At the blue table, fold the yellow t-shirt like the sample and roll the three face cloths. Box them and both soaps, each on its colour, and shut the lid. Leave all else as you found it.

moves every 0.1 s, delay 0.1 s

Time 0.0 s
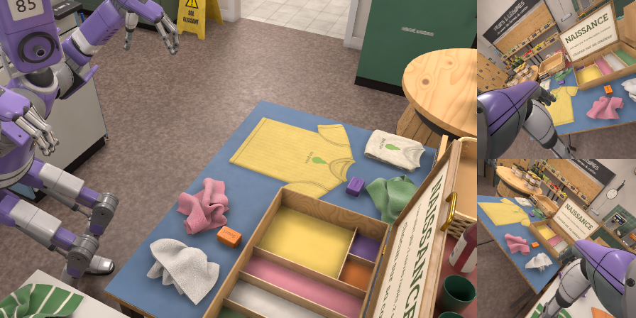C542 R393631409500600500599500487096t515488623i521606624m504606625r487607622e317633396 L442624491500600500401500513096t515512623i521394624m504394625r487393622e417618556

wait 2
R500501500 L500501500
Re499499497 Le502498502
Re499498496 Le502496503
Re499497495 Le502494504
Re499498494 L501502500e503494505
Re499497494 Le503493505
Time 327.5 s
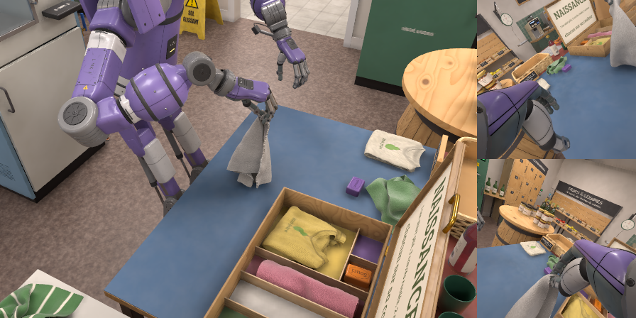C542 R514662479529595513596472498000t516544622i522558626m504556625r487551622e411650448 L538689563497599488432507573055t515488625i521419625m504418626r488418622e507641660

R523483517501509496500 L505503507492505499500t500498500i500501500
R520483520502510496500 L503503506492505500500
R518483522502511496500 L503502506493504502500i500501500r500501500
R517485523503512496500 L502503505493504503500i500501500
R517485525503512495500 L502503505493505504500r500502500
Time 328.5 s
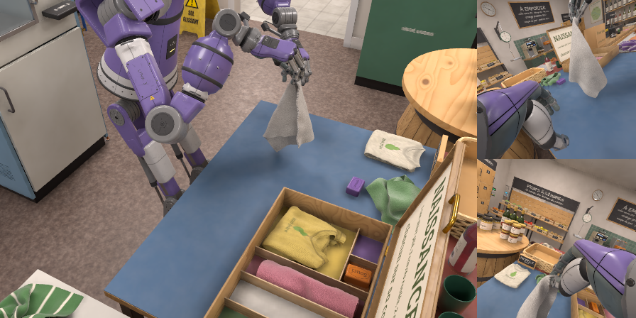C542 R534646501546589507582461458000t515545622i522558626m504556625r487551622e454664466 L541692568486593465444522580047t515484625i521422625m504421626r488421622e505626667

R509494518501507498500 L501502501496503503500
R505497510501504499500
hold
hold
hold
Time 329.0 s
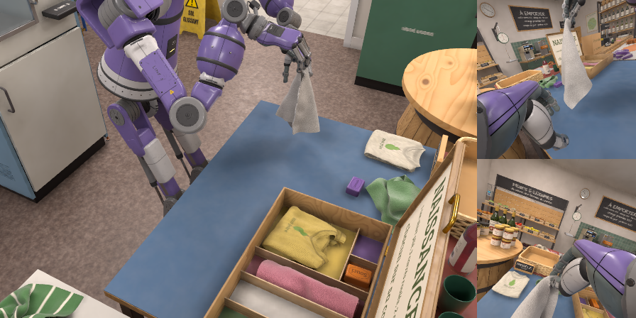C542 R538643509549587504576459449000t515545622i522557626m504556625r487551622e464663475 L541693568481590461446524581047t515484625i521422625m504422626r488422622e505627666

hold
hold
hold
hold
hold
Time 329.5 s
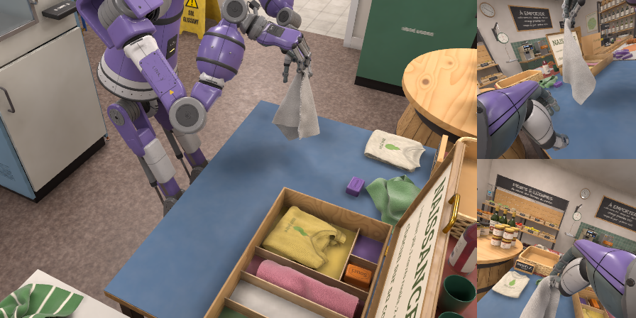C542 R538643509549587504576459449000t515545622i522557626m504556625r487551622e464664475 L541693568481590461446524581047t515484625i521422625m504422626r488422622e505627666

hold
hold
hold
hold
hold
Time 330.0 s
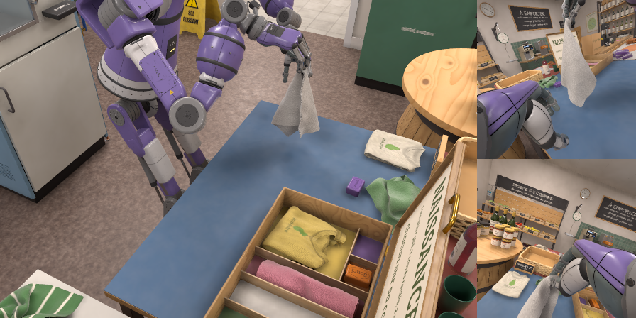C542 R538643509549587504576459449000t515545622i522557626m504556625r487551622e464664475 L541693568481590461446524581047t515484625i521422625m504422626r488422622e505627666

hold
hold
hold
hold
hold
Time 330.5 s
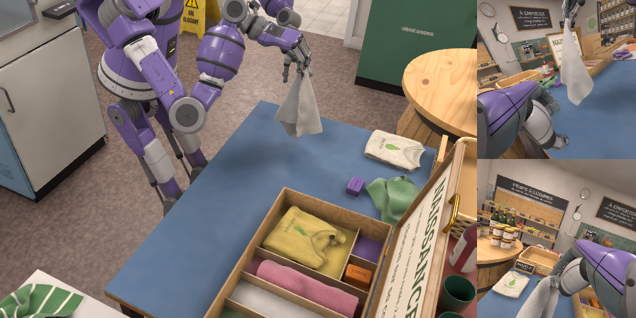C542 R538643509549587504576459449000t515545622i522557626m504557625r487551622e464664475 L541693568481590461446524581047t515484625i521422625m504422626r488422622e505627666

hold
hold
hold
hold
hold
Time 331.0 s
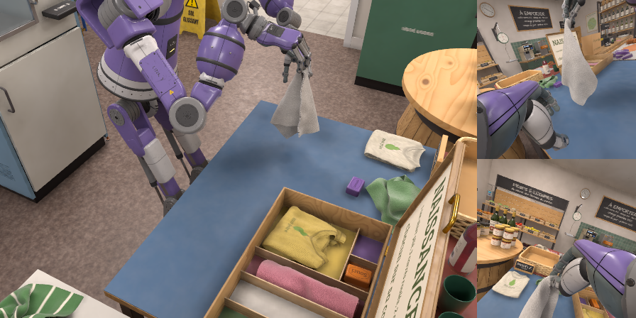C542 R538643509549587504576459449000t515545622i522557626m504557625r487551622e464664475 L541693568481590461446524581047t515484625i521422625m504422626r488422622e505627666

hold
hold
hold
hold
hold
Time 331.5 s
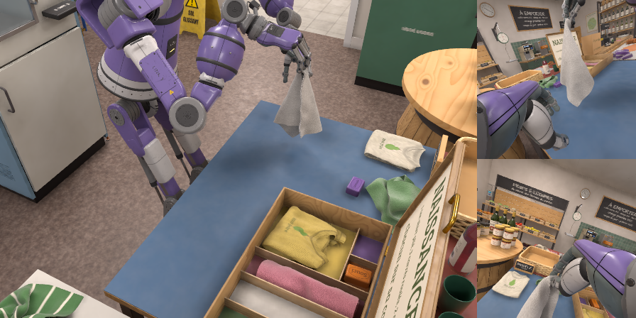C542 R538643509549587504576459449000t515545622i522557626m504557625r487551622e464664475 L541693568481590461446524581047t515484625i521422625m504422626r488422622e505627666

hold
hold
hold
hold
hold
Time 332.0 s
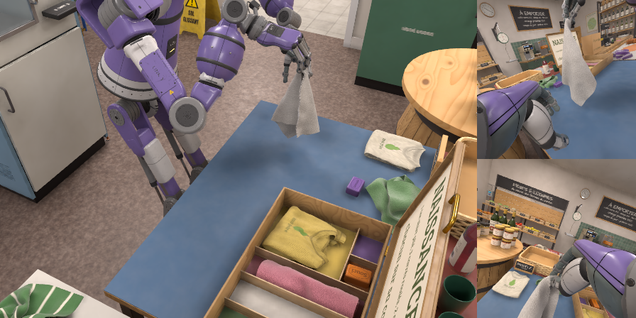C542 R538643509549587504576459449000t515545622i522557626m504557625r487551622e464664475 L541693568481590461446524581047t515484625i521422625m504422626r488422622e505627666

hold
hold
hold
hold
hold
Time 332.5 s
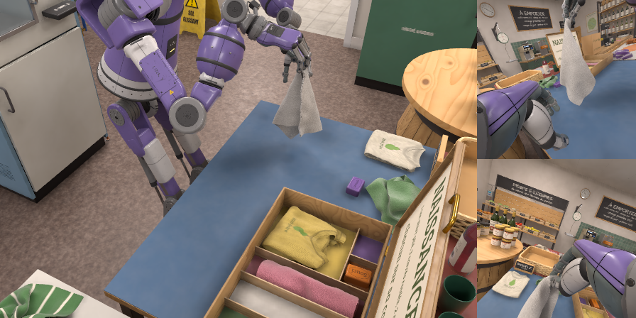C542 R538643509549587504576459449000t515545622i522557626m504557625r487551622e464664475 L541693568481590461446524581047t515484625i521422625m504422626r488422622e505627666

hold
hold
hold
hold
hold
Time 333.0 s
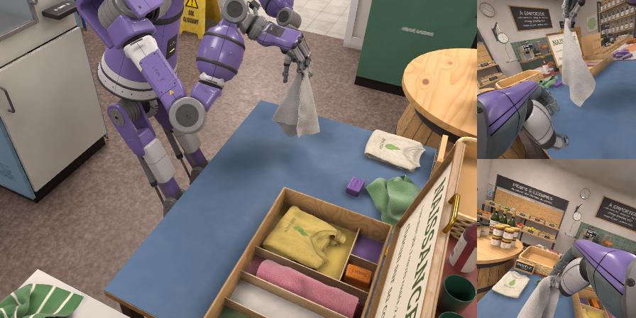C542 R538643509549587504576459449000t515545622i522557626m504557625r487551622e464664475 L541693568481590461446524581047t515484625i521422625m504422626r488422622e505627666

hold
hold
hold
hold
hold
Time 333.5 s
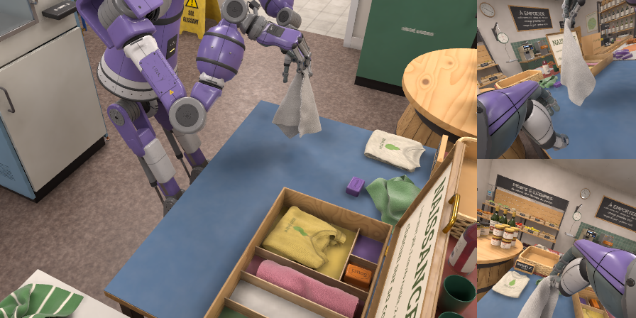C542 R538643509549587504576459449000t515545622i522557626m504557625r487551622e464664475 L541693568481590461446524581047t515484625i521422625m504422626r488422622e505627666

hold
hold
hold
hold
R494500489500500501500 L501500501500499500500i500501500
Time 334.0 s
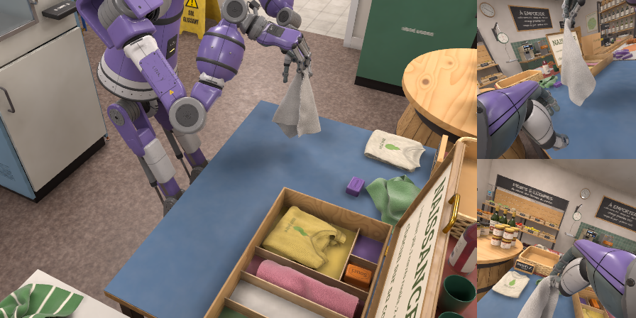C542 R538643509549587504576459449000t515545622i522557626m504557625r487551622e464664475 L541693568481590461446524581047t515484625i521422625m504422626r488422622e505627666

R488500478500500502500e485498483 L501499503501498499500t500499500m500501500r500501500
R483500467500499503500e476496476 L502498505502498499500
R481500462500499504500 L503497507502498499500
R482500463500499505500 L505498508501497499500i500501500
R483501466500499506500 L505498510502497499500i499500500m500501500r500501500
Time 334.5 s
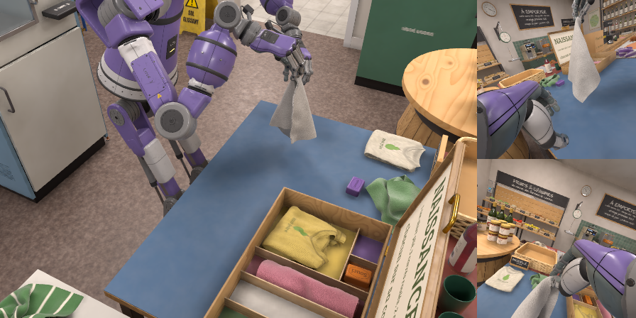C542 R531643495545589504578463450000t515545622i522557626m504557625r487551622e453662464 L542692571484591462444523579045t515483625i521423625m504423626r488422622e505623667

R487501473499498505500 L506497512502497499500t500495500i500503500m500502500
R489502479499498505500 L506497513502497499500t500499500i500501500m500501500r500501500
R492502485500499505500 L506498513502497499500t500495499i500503499m500502499r500501500
R495503490500499505500 L507497514502497499500t500500499i500501500m500501500r500502500
R499508497499499505500 L508497515503496499500t499500500m500501500
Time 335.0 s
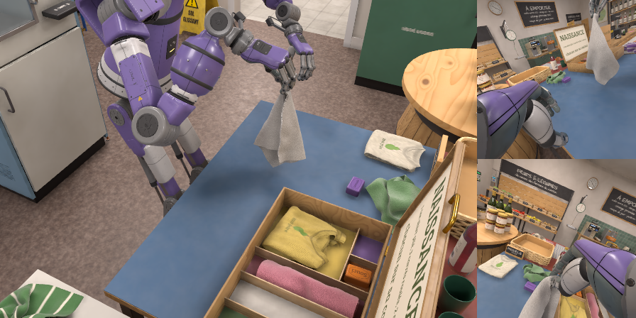C542 R525644484537593505582469452000t515545622i522557626m504557625r487551622e446660459 L545691576487592464440522577040t515480624i521425625m504425625r488424622e504617669

R501514503499499504500 L509496517505494498500t500500501i500501500m500502500r500503500
R504521510499500503500 L508496518506493498500t500496500m500501500
R505527516498500502500 L508496518505492498500t501488498i500506499m500503499
R506527519498499502500 L508498516503494498500t500497499i500501500m500501500
R507524520498499502500 L508499514502496499500t500504500
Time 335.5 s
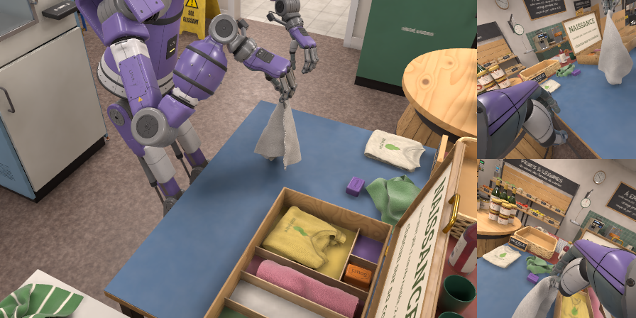C542 R526654487531595503585474454000t515545622i522557626m504557625r487551622e445664462 L550689586494595471432518571029t515473623i521430625m504428625r488427622e503606669

R508522520498500502500 L508500512501496499500i500498501
R508521521498500502500e508507511 L507500511501496499500t500503501i500498501r500501500
R507520522498499502500 L507500510501497499500i500501500
R508519523497499502500 L507500509501497499500i500501500
R508520523 L506500508501497499500m500501500
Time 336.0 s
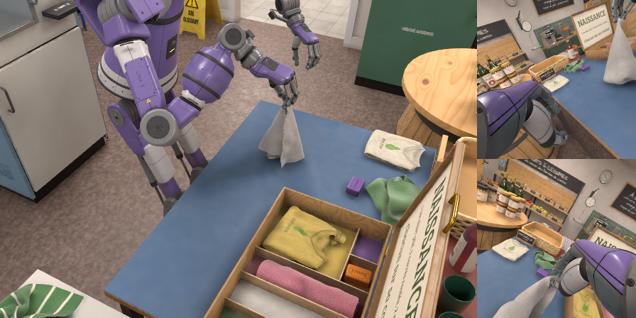C542 R530664497528596500586475456000t515545622i522557626m504557625r487551622e448667467 L553689592497596472428517567036t515478624i521427626m504428625r488428622e502604670

R509520523498500502500 L506500507501497499500
R508521522498500502500 L505500507501497500500
R508521522497500503500 L505501507
R508521521497501503500 L505501508500499501500
R508521521496501503500 L505501508501499501500i500501500
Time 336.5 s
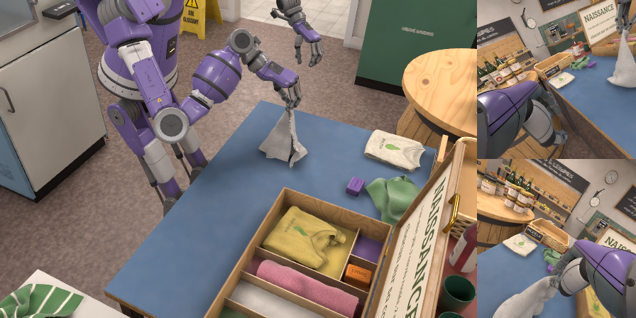C542 R534676510523597495587477457000t515545622i522557626m504557625r487551622e454672478 L556689596499596473425517564034t515478624i521428626m504429625r488428622e502602670

R508521520496501502500 L505501507501498501500
R508522521497501502500e510503515 L505501506
R508522521497501503500 L505501506501499500500
R508521521497501503500 L505502505501499501500
R508522521497501503500 L504501504500498501500
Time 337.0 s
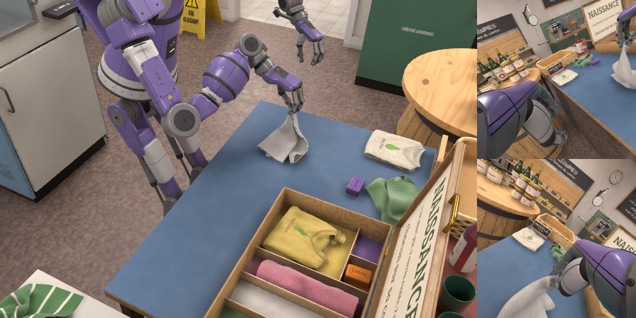C542 R537686519519598489587478457000t515545622i522557626m504557625r487551622e458674484 L558690599498597475424515563034t515478624i521429626m504429625r488428622e504599668

R508522521497500503500 L503501504
R508521521496500503500 L503501504500499500500
R508521521496501503500 L504502504501499500500
R508521521497501503500 L504501503500499500500
R509522521497501503500 L504501503500498500500
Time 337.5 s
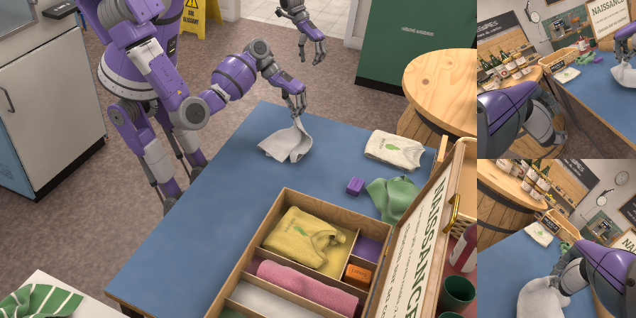C542 R541697530514597482588480457000t515545622i522557626m504557625r487551622e462675495 L560691601498597475422514561034t515478624i521429626m504429625r488428622e506596666

R509521520496501503500e513495519 L503502502
R508521522496501503500e519490515 L503501501500499500500
R508521522496501503500e522486512 L502502502500499500500
R508522521497501503500e522485514 L502502501
R508521520497500504500e520485517 L501503500500499500500
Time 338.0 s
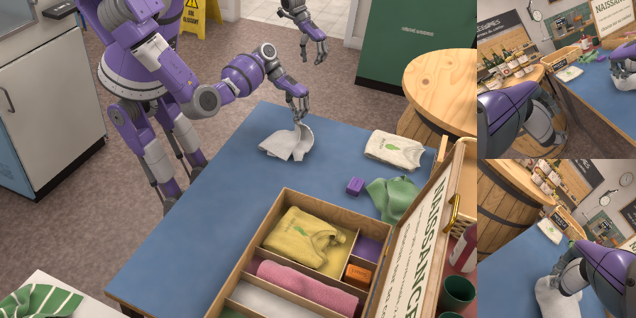C542 R545710541507596474588482457000t515545622i522557626m504557625r487551622e473671507 L562691602499597475420514559034t515478624i521429626m504429625r488428622e505598667

R507520518498500505500e517486520 L500503501
R506517515499501504500e514488519 L500503500
R505512512499501503500e509492516 L500502500
R503507506
hold
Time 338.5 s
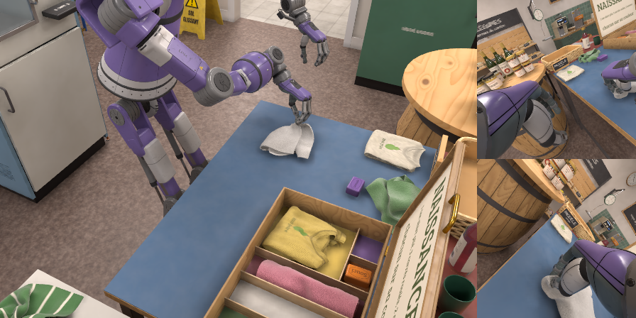C542 R548718549501596471589486456000t515545622i522557626m504557625r487551622e478666515 L562693602499597475420514558034t515478624i521429626m504429625r488428622e504601668

R500500500
hold
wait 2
R501501501t505532482i498476489m501488494
R501502503t503517492i498486494m500493496r500503500
R502502503t501497501i499497499m500500499r500507500
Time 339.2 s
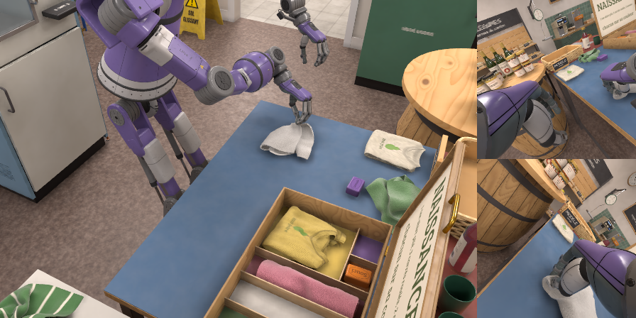C542 R549718549500596471589486456000t515545622i521557626m504557625r487551622e478666516 L562693602499597475420514558034t515478624i521429626m504429625r488428622e504601668

R502502503t500491503i500500499m500501500r500507500
R502501502t500486502i500503499m501505500r500508500
R501501501i500501499m500503500r500503500
R501501500t501487500i500506500m500507500r500506500
Rt501490500m500504500
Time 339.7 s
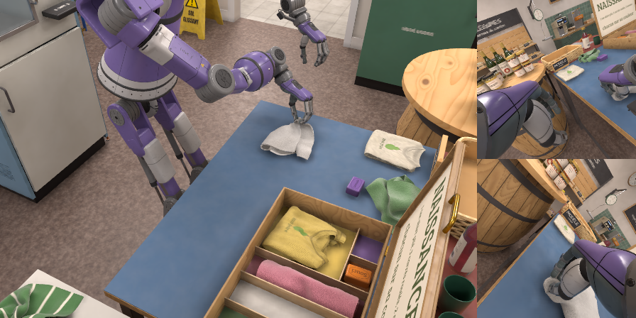C542 R549719551500596471589486456013t514533624i521560625m504561625r487561622e479665517 L562693602499597475420514558034t515478624i521429626m504429625r488428622e504601668

R501500500t501492500m500502500
Rt501493500i500503500m500502500r500503500
R501500499501500500500m500502500
R501498499502500500500t501494500i500504500m500504500r500504500
R500492498503499499500t500496500e503496488
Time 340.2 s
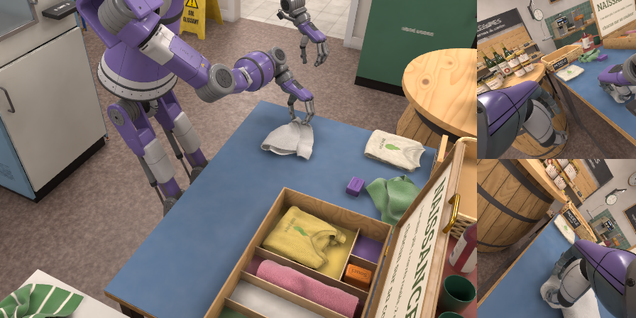C542 R550719550500596471589486456029t515522624i521566625m504566625r487566622e479665518 L562693602499597475420514558034t515478624i521429626m504429625r488428622e504601668

R500485497504499499500t500495500i500505500m500505500r500505500e506492482
R500480495505499500500t500500501e506492480
R500479492506500500500t500502500m500503500e506492478 L500501499
R499478487507499500500t500504500e505489470 L500501495501501501500
R498479481508497501500r500501500e504486462 L499501489501502502500i500499500
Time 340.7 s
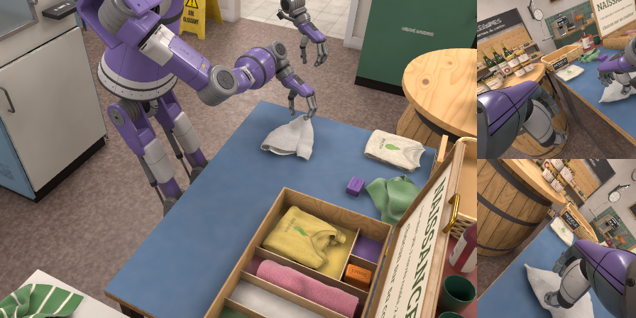C542 R550711548502598480589489456038t516519624i521572625m504572625r487572622e482661506 L562693602499597475420514558034t515478624i521429626m504429625r488428622e504602668

R496477470509496501500e502481450 L497501479502503503500
R494478462509497502500t499500500i500501500m500501500e494483446 L496502470502504503500m500499500
R494481457510497502500e485488447 L497502464502503502500
R494486456510496502500e478492452 L496502462502503502500t500501500r500499500
R494492457508496502500e476494457 L496503462502503502500
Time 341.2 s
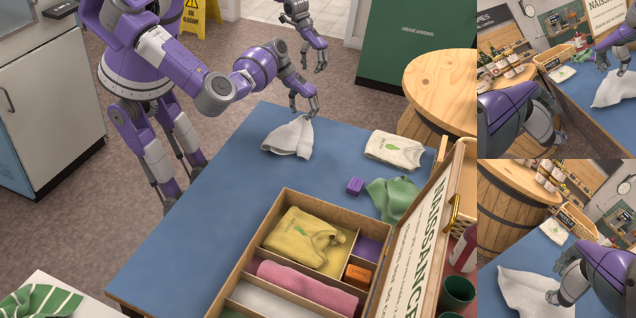C542 R548700531500600496592498461037t515521624i521573625m504573625r487573622e477654480 L560694589493597479423508563035t515478624i521428626m504428625r488428622e504621668

R495497461507497502500e477494465 L496504464502503502500i500499500
R495501461507497503500 L495507463502503502500
R496502462507497503500 L495508461503504502500m500499500r500499500
R496503462506497503500 L494510460503504502500
R496504464506498503500 L494509461502503502500
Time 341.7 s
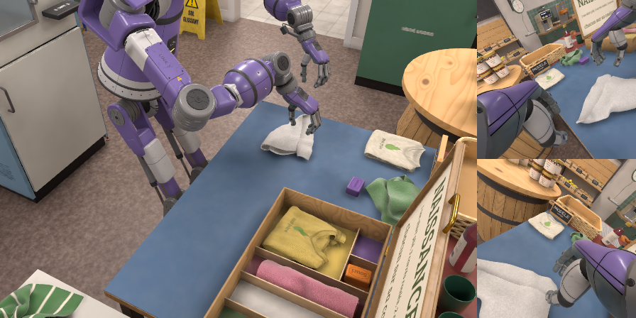C542 R545699512496600509594507467037t515521624i521573625m504573625r487573622e466651464 L558697569487598483427502568037t515479624i521427626m504427625r488427622e509646656

R497503476504499502500 L496506474
hold
R500500500 L500501500500500500500
L500500501
Ri500499500m500499500 L500500499t500499500i500501500r500501500
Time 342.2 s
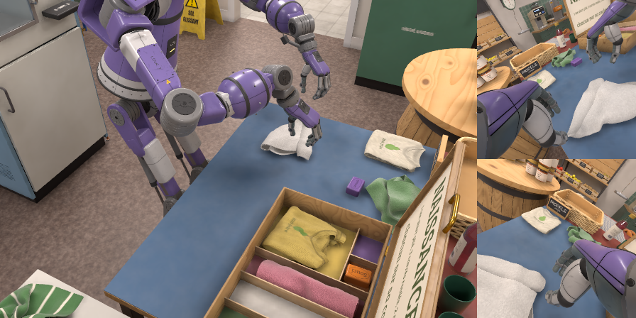C542 R544700504493599513594511469037t515521624i521573625m504573625r487573622e462650461 L557699560485598485428500569037t515479624i521427626m504427625r488426622e510651650

R503501501500500499500t501504500 L501501495501494500500m500501500
R506502504501499499500t500501500m500499500r500499500 L501504490502489501500i500502500m500502500r500502500
R508504505501499499500t500504500i500498500m500498500 L502506487502486501500t500495499i500503499
R508505504501500498500t501510498i500495499m500496499r500498500 L502508487502485500500t500498500i500502500m500502500r500502500
R507507503500500498500t500501500i500501500m500499500 L502509488502485500500t500495500i500503500
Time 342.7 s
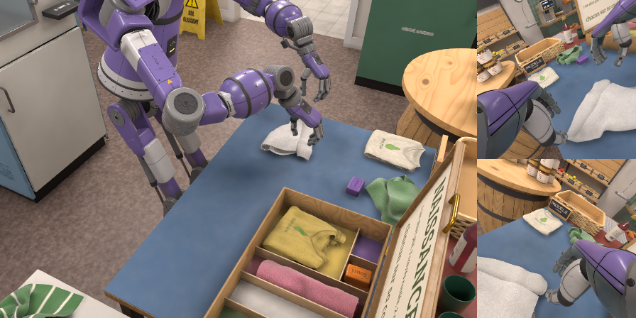C542 R547701505494599514595510470032t515524624i521571625m504571625r487572622e464651462 L558701556487598485418498557031t515476624i521430625m504429625r488428622e510658644

R507508503500499498500t500504499i500498500m500498500 L501511488502485501500t501489498i500507499m500503499r500502500
R507509503t499495501i500501501m500501500 L501512488502485501500t500498500i500501500m500501500
R506511503501500499500m500499500r500499500 L501514488502485500500t500503500i500499500m500502500r500502500
R506513503501500498500i500500501e502503504 L502516489502486500500t499505501
R506515503501499498500m500501500r500499500 L501518488501486500500t500501500i500501500m500502500r500502500
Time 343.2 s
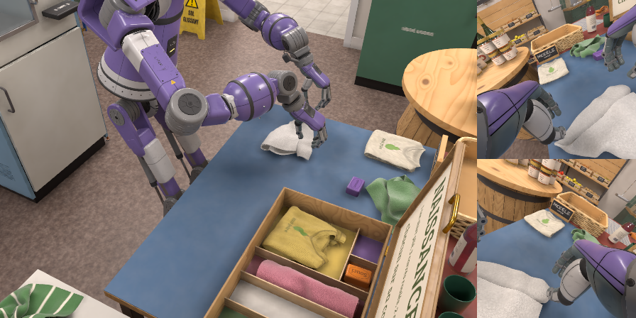C542 R550706507497599515595508470030t515525624i521570625m504569625r487571622e465653465 L558707550490598485406495533025t515473624i521433625m504431625r488431622e509667633

R506517502501499498500t501505499i500497499m500499500 L502520489501486500500t500497500m500499500
R505520502501499499500t500501500i500499499m500499500 L501522490502486501500t501489498i500506499m500502500r500502500e495514479
R503520501 L500520493501490500500t500498500i500501500m500501500e496510484
R501518501500499499500 L499516496501494500500t501491498i500505499m500504499
R499517501 L497513499500497500500t499506501i500498501m500501500
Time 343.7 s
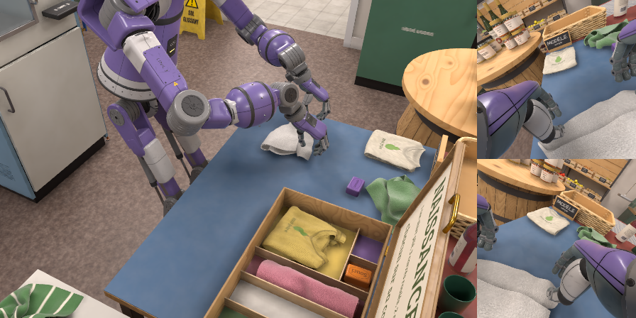C542 R553715508498599516596506472028t515526624i521568625m504569625r487570622e465656468 L559716546492599485401494513017t516467623i521436625m504433625r488433622e507673625

R498516501t500499500i500501500r500499500 L497511500
R498512501t501504500i500499500m500499500r500494500 L497509501m500499501
R498508501t500500501i500499500m500500501r500499500 L498506501
Rt500504499i500498500m500499500r500496500 Li500499500
Rt500498500i500500501m500501500r500503500
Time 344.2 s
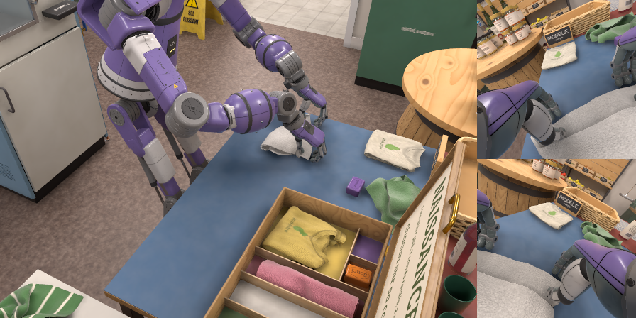C542 R552721508499599516596505473027t515527624i521568625m504568625r487566622e464659469 L558721545492599485401494511022t515472624i521435626m504434625r488434622e504675624

Rt500499500i500499500m500499499r500501500 Li500501500r500502500
R500503500t500502500m500499500r500497500 Lt501495499i500504499m500501500r500506500
Rt501510498i500496498m500497499 Lt501486496i500509497m500503499
Rt502523493i500489497m500493498 Lt503475492i499514496m500507498
Rt504535485i499482494m500490496 Lt504469485i499518493m500510496
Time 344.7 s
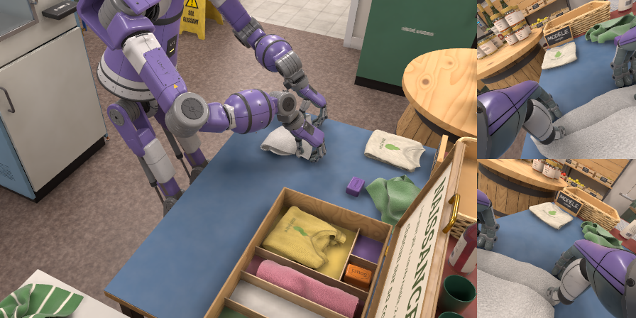C542 R552721508499599516596506473023t515529624i521566625m504567625r487564622e464659469 L558721546492599485401494511014t516467623i521439624m504435624r488439622e504675624

Ri499484495m500491497r500498500 Lt503479490i499513495m500508497r500502500
Rt502516493i499489497m500494499r500497500 Lt499517506i501492503m500495503r500497500
Rt501508497i500493498m500497500 Lm500493504r499496500
Rt501507498i500494499r500497500 Lt499515505i501495502m500496503r499497500
Rt500503500i500496499m501497500r500497500
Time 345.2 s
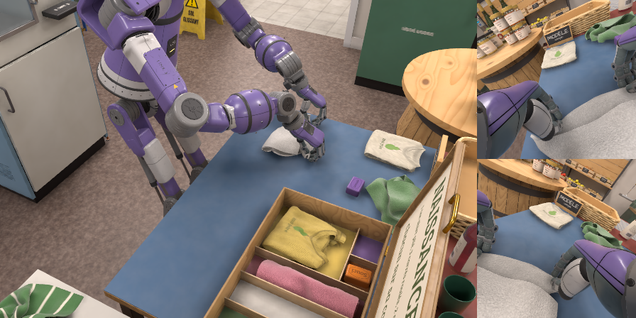C542 R552721508499599516596505473001t516544620i520559624m504560624r487560622e464659470 L558722546492599485401494511008t516463623i521439625m504440624r488439621e504675624

Rt500502500 Lt500499500i500502499m500498501r500504500
Rt500501500i500497499 Lt500493499i500504499m500499501r500506500
Rt500509497i500493498m500495499r500499500 Lt501484495i499509497m500502499
Rt501516493i500489496m500493497 Lt503473488i499515494m500506497
Lt504470484i499517492m500509496
